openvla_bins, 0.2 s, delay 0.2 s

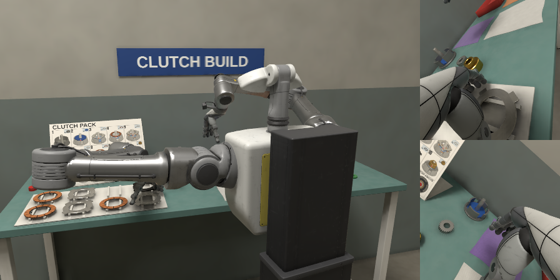R 4 -12 1463, 1 97 25, -37 -23 90, 104, tips 9 -10 133, 25 112 135, 7 113 135, -11 113 131. L -246 226 1282, 0 97 23, -51 20 -84, 104, tips 7 26 126, 25 -128 125, 7 -129 125, -12 -129 121. Base. Camera 564, 0 -97 -25

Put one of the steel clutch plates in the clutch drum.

128 128 128 128 128 128 255 128 128 128 128 128 128 128 128 128 128 128 128 128 130 128 128 128 128 255 128 128 128 128 128 128 128 128 128 128 128 128 128 128 128
